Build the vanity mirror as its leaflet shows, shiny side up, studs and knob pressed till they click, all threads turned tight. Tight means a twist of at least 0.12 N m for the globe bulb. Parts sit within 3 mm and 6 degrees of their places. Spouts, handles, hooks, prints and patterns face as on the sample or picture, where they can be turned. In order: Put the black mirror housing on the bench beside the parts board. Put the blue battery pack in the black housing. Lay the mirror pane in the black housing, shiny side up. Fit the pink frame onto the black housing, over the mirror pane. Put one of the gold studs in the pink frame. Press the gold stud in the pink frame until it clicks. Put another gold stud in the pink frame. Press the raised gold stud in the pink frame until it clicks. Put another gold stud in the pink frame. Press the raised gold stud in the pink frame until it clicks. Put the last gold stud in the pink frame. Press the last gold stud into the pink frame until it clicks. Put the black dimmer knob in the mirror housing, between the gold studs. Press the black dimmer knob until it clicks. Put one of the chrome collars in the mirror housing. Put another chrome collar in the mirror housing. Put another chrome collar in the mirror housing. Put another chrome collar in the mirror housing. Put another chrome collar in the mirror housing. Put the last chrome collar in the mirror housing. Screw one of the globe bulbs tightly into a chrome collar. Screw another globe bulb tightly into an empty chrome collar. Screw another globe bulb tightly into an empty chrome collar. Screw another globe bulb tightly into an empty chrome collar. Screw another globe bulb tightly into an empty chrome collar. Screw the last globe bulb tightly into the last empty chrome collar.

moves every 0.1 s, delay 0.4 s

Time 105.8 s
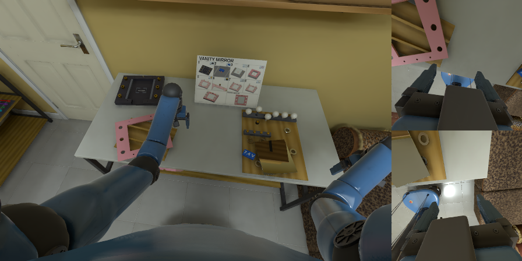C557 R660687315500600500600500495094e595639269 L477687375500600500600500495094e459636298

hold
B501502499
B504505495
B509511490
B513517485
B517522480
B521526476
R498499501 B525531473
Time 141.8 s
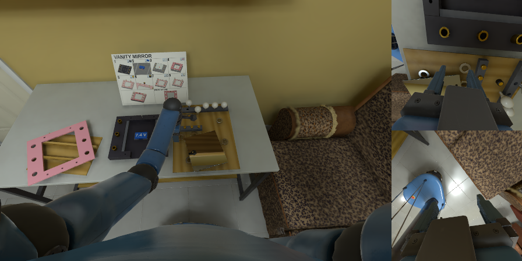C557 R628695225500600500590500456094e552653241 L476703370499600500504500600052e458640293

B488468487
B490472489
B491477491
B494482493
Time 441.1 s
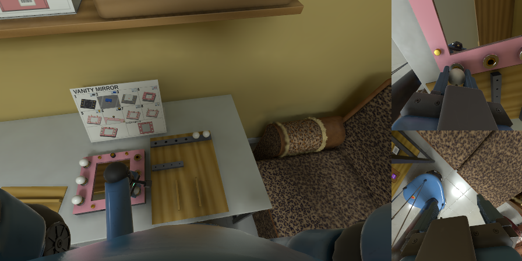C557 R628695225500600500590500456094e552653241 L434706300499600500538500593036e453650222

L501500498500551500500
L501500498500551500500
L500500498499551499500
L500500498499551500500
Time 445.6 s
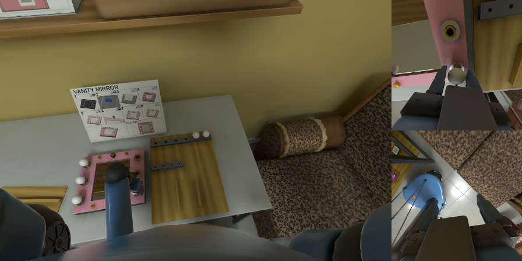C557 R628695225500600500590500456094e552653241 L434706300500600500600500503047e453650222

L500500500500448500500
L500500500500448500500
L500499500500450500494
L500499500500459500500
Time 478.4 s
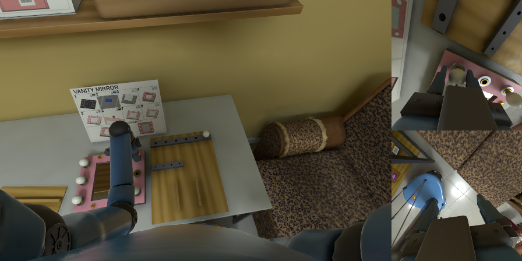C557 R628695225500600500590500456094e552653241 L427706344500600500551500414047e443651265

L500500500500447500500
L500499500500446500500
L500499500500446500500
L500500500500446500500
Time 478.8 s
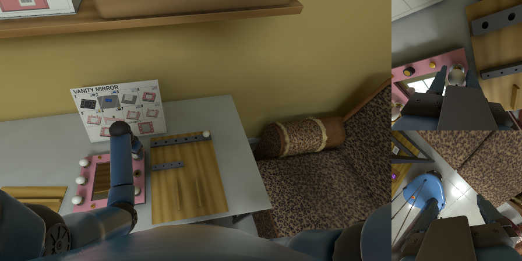C557 R628695225500600500590500456094e552653241 L427706344500600500599500489047e443651265

L500500500500446500500
L500500500500447500500
L500500500500446500500
L499500499500448500494
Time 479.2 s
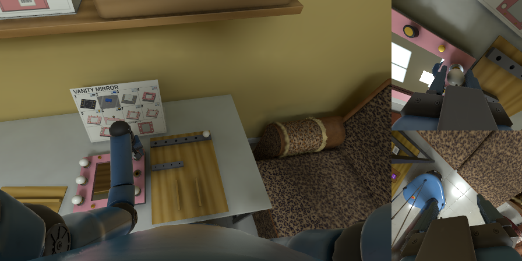C557 R628695225500600500590500456094e552653241 L427706344500600500582500558047e443651265

L499499499500457500500
L500499500500468500500
L500500500500482500500
L500500500501494500494
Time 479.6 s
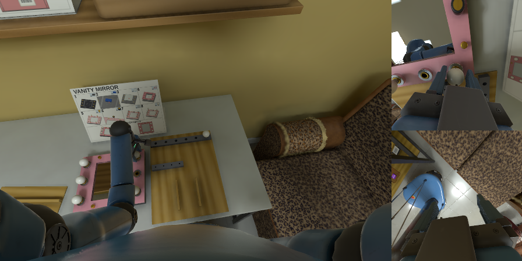C557 R628695225500600500590500456094e552653241 L427706344500600500504500600047e443651265

hold
L500500502500500500494
hold
L500500502500501500494
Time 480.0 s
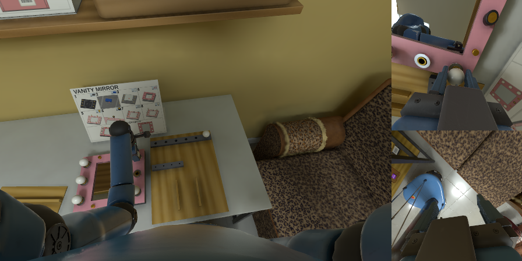C557 R628695225500600500590500456094e552653241 L427706343500600500474500596037e443651265

hold
hold
L500500502500512500500
L500500502500525500500
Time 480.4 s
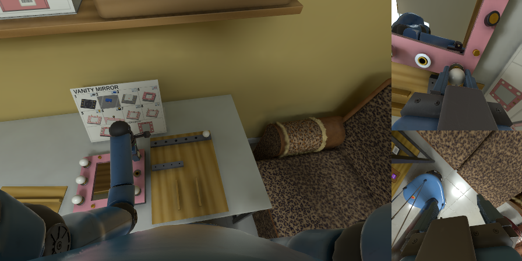C557 R628695225500600500590500456094e552653242 L427706343500600500474500596036e443651266

L500500502500537500500
L500500502500546500500
L500500502500550500500
L500500501500551499500
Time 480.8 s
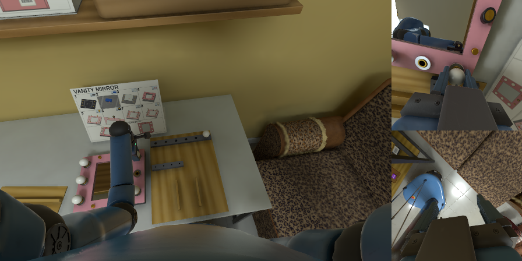C557 R628695225500600500590500456094e552653242 L427706343500600500491500600036e443651265

L500500501500551499500
L500500501500551500500
L500500502501551500500
L500500502501551500500
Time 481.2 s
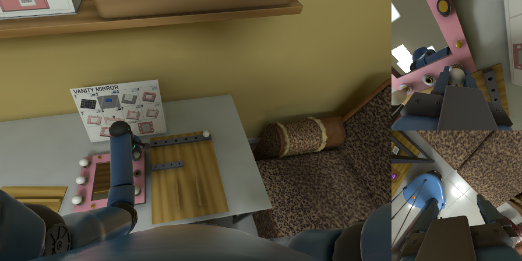C557 R628695225500600500590500456094e552653241 L427706343500600500551500586036e443651265

L500500501500551500500
L500500501500551499500
L500500501500551499500
L500500501500551499500
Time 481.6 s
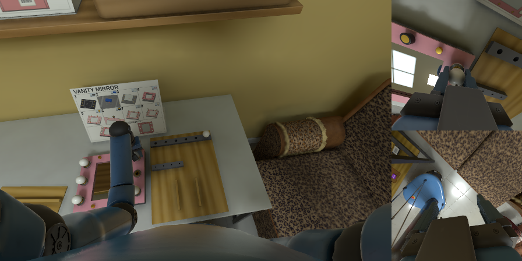C557 R628695225500600500590500456094e552653242 L427706343500600500599500517036e443651265

L500500501500551499500
L500500501500551499500
L500500501500550499500
L500500501500550499500
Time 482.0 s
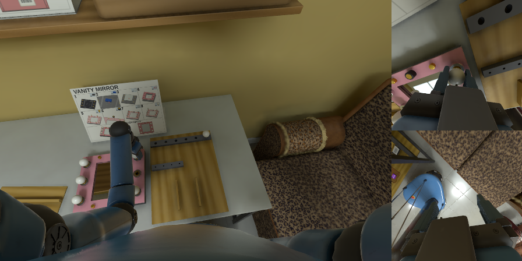C557 R628695225500600500590500456094e552653241 L427706343500600500583500444036e443651265

L500500502500551500500
L500500501500549500500
L500500501500541500500
L499500502500530500500
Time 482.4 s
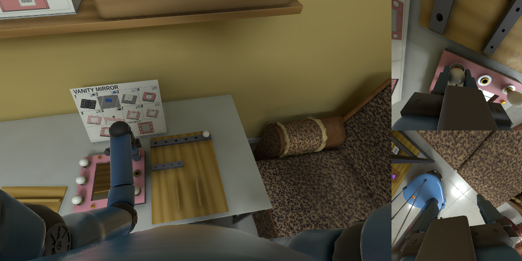C557 R628695225500600500590500456094e552653241 L427706343500600500521500402036e443651265

L500500502500517500500
hold
hold
L500500501
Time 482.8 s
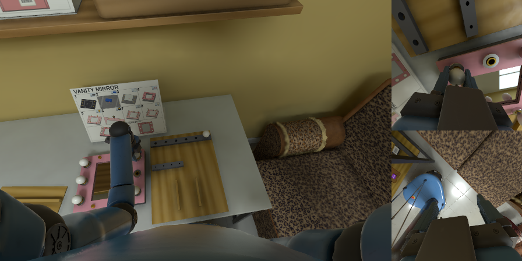C557 R628695225500600500590500456094e552653241 L427707343500600500460500408036e443651265

hold
hold
hold
L500500501500500500516
hold
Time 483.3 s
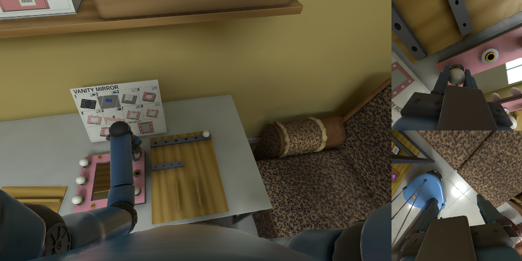C557 R628695225500600500590500456094e552653241 L427707343500600500456500410036e443651265

hold
hold
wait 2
L500500499
hold
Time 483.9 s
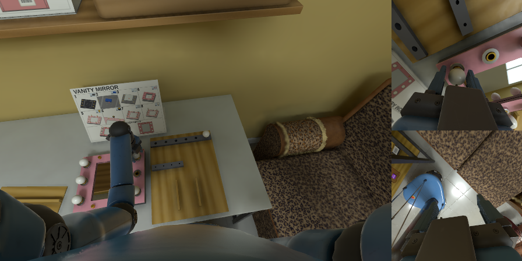C557 R628695225500600500590500456094e552653241 L427707343500600500456500410052e443651265

hold
hold
L500500500500500500494
hold
hold
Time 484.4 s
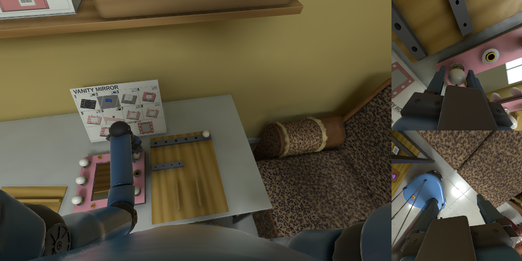C557 R628695225500600500590500456094e552653241 L427707343500600500456500410052e443651265

hold
L500499500500500500494
hold
L500500500500500500494
hold
L500500501500500500494
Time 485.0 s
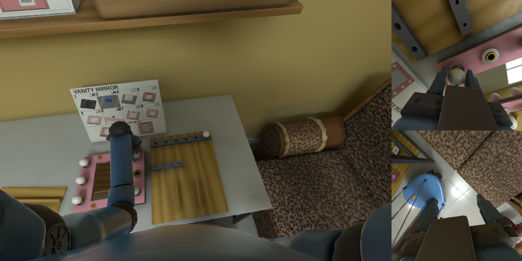C557 R628695225500600500590500456094e552653241 L427707343500600500456500410040e443651265

hold
hold
hold
L500500501500510500500
L500500502500522500500
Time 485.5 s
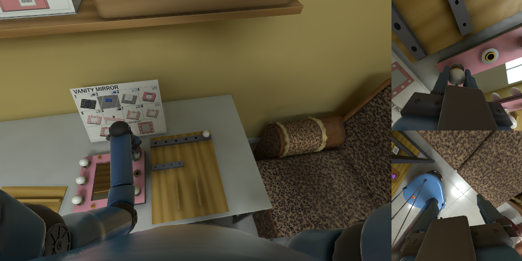C557 R628695225500600500590500456094e552653241 L427707343500600500456500410037e443651265

L500500500500500500500
hold
hold
hold
hold
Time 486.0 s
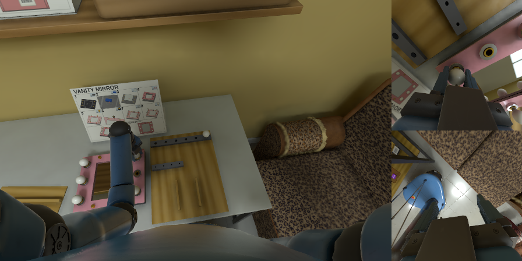C557 R628695225500600500590500456094e552653242 L427707343500600499444500417037e443651266

L500500501500502500500
L500500501500513500500
L500500501500526500500
L500500501500532500500
L500500501500532500500
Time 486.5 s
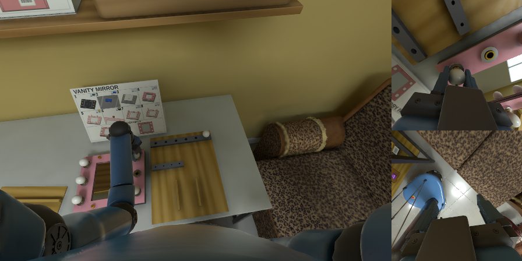C557 R628695225500600500590500456094e552653241 L427707343500600499451499413036e443651265

L500500500501521500500
hold
hold
L500500500500502500516
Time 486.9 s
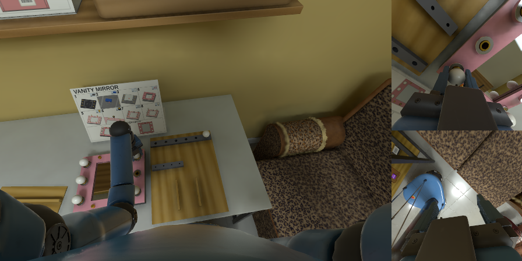C557 R628695225500600500590500456094e552653241 L427707343500600499421499439038e443651266

hold
hold
hold
hold
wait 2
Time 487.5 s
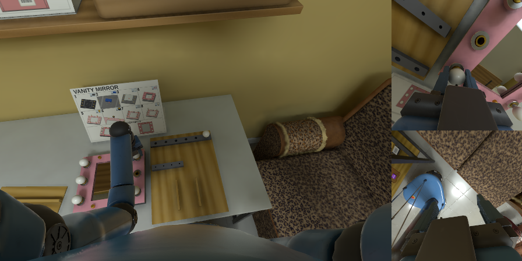C557 R628695225500600500590500456094e552653241 L427707343500600500417500444036e443651265

hold
L500494500
L500487500
L500478500
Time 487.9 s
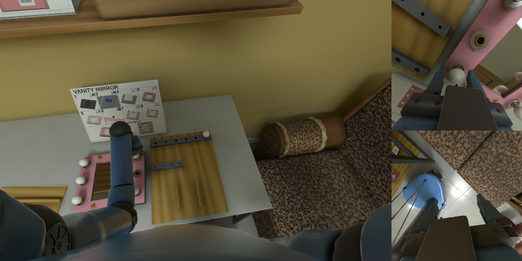C557 R628695225500600500590500456094e552653241 L427707343500600500416500445053e443651265

L500473500
L500477500
L500484500
L500492500
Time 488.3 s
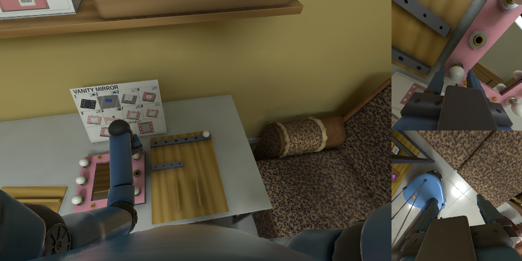C557 R628695225500600500590500456094e552653241 L427701343500600500416500445053e443651265

hold
hold
B500499499
B501492492
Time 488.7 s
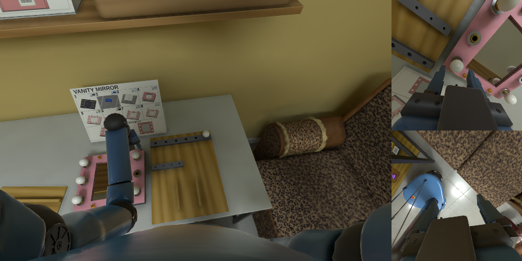C557 R628695225500600500590500456094e552653241 L427694343500600500416500445053e443651266

B504478478
B506464464
B507454455
B507451452
B506454455
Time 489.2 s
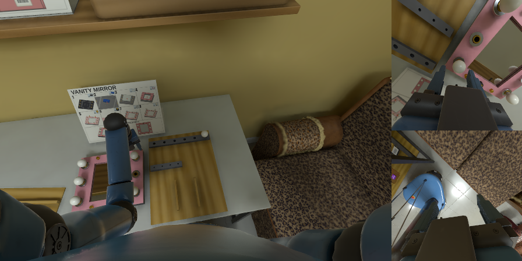C557 R630694225501600500590499456094e555653242 L428694343501600500416500445053e446651267

L499499498 B505464464
L494500497500500499500 B503479478
hold
hold
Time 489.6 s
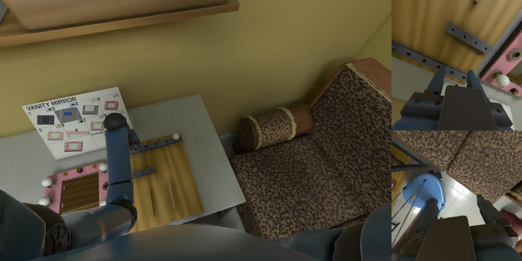C558 R627696225499600500590500456094e549653240 L426693343499600499416499445053e440651265

hold
hold
hold
hold
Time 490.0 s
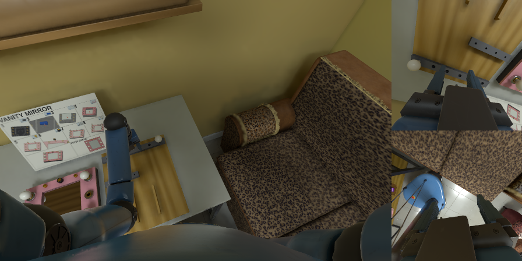C557 R628695225500600500590500456094e552654242 L427693343500600499416499445053e442651267

hold
hold
hold
hold
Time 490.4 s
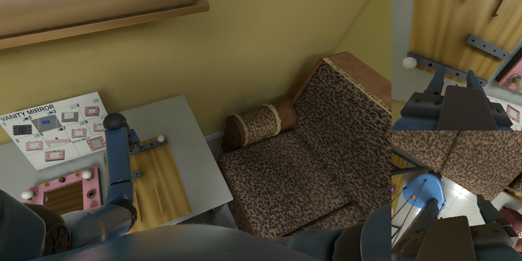C557 R628695225500600500590500456094e551653241 L427694343500600499416499445053e442651266

L504500504500498500500
L510500509500496500500
L516501516500493500500
L521503522500491500500
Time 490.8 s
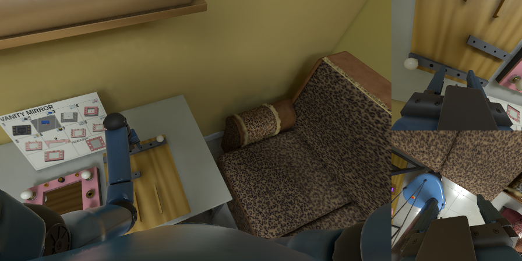C557 R629695225500600500590500456094e553653241 L427694343500600499416500445053e444651267

L526504527500488500500
L529504531500486500500
L531504533501486500500
L531504532501486500500
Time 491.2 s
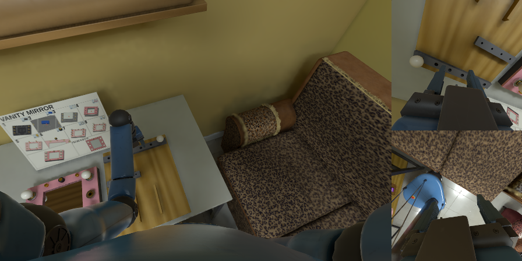C557 R628695225500600500590500456094e552653241 L432694348500600499421500439053e443650270

L528505528501487500500
L522506522501490499500
L513508513500494499500
L505510505500497500500
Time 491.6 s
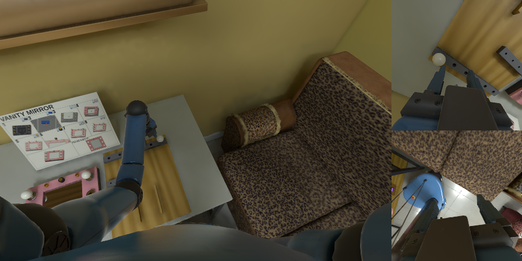C557 R628695225500600500590500456094e552653241 L447697364500600500438499422053e447645284

L501507501
hold
hold
L499504498
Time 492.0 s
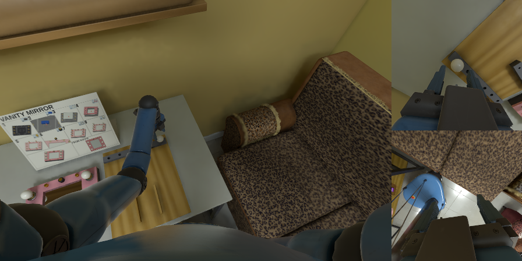C557 R628695225500600500590500456094e552653241 L453700370500600499446499416053e449641291

L498511498
L498518498
L499521499
L500518500
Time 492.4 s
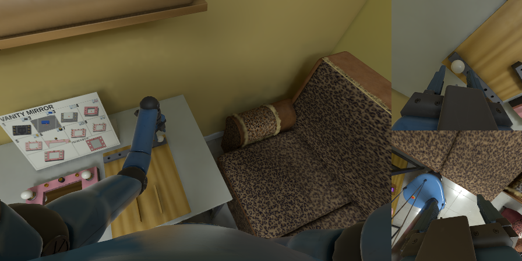C557 R628695225500600500590500456094e552653241 L453701370500600500446500416053e449642291

L500513500501500500500
L500507500
hold
hold
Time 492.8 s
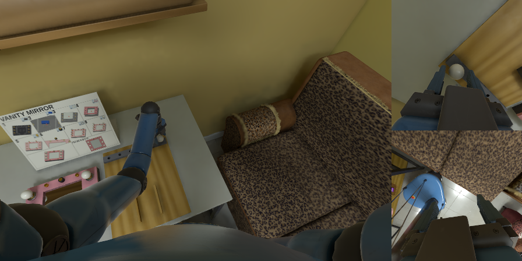C557 R628695225500600500590500456094e552653241 L453710370500600500446500416053e449642291

L500500500500500500460
L500500500500500500460
L500499500500500500460
hold
hold
